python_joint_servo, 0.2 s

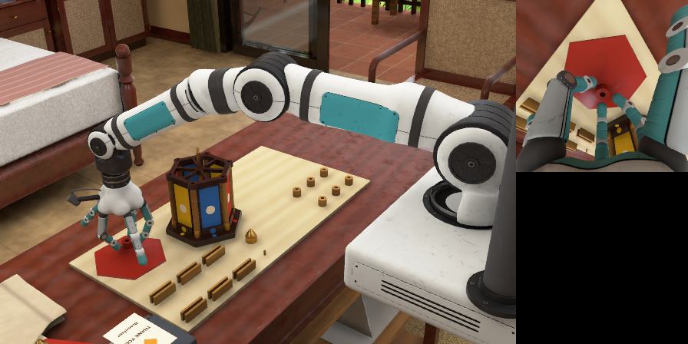R joints -13 76 44 0 61 108, 748 161 61, 0 0 -100, -10 -99 0, 38, tips 0 -27 147, 112 -36 129, 15 21 147, -16 22 146, -113 -36 129. Torso joints 708. Base. Camera -240 875 875, 56 -67 -49, -78 -62 -4
arm.servo_j([-0.223, 1.333, 0.768, 0.006, 1.057, 1.891])
arm.gripper.move(0.038)
arm.move_thumb(0.000, -0.027, 0.147)
arm.move_index(0.112, -0.036, 0.129)
arm.move_middle(0.015, 0.021, 0.147)
arm.move_ring(-0.016, 0.022, 0.146)
arm.move_little(-0.113, -0.036, 0.129)
torso.move(0.708)
base.move(0.000, 0.000, 0.000)

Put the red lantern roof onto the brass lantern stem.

arm.servo_j([-0.224, 1.344, 0.761, 0.006, 1.051, 1.891])
arm.move_middle(0.015, 0.022, 0.147)
arm.move_ring(-0.016, 0.021, 0.147)
arm.move_little(-0.113, -0.036, 0.130)
